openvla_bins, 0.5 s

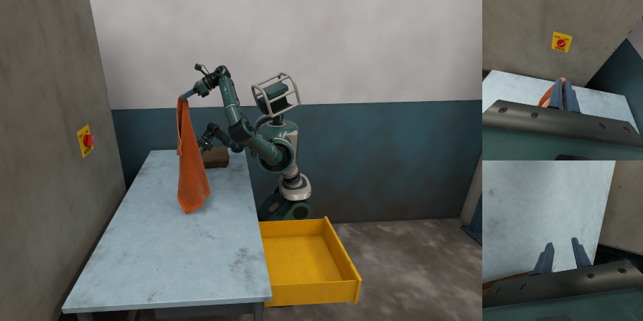R -281 -23 1868, -52 85 4, -69 -39 -60, 35. L -265 -291 1383, -88 45 16, -5 -41 91, 5. Base. Camera 1686, -1 -91 -41

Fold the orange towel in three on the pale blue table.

128 128 128 128 128 128 81 128 128 128 128 128 128 0 128 128 128
